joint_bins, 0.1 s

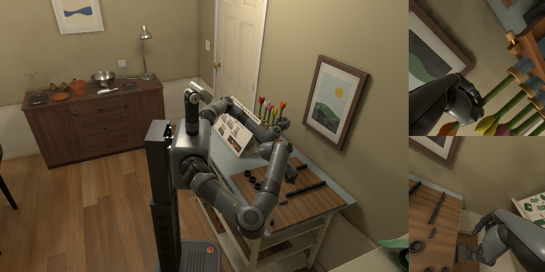R joints 63 62 -42 121 -119 92 -117, 491 -86 294, -1 1 -100, 100 1 -1, 15, tips 17 25 123, 25 68 125, 6 44 75, -13 40 67. L joints 46 79 -73 99 -6 -92 23, 580 539 265, -13 99 2, -99 -13 9, 8, tips 17 -34 123, 25 -59 125, 6 -58 125, -14 -43 57. Torso joints 730. Base. Camera 162 -1036 1186, -4 83 -56, 100 6 0

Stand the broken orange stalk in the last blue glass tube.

128 128 128 128 128 128 128 38 128 128 128 128 128 128 128 128 128 128 128 128 128 127 125 127 127 128 132 0 128 128 128 128 128 128 128 128 128 128 128 128 128 128 128 128
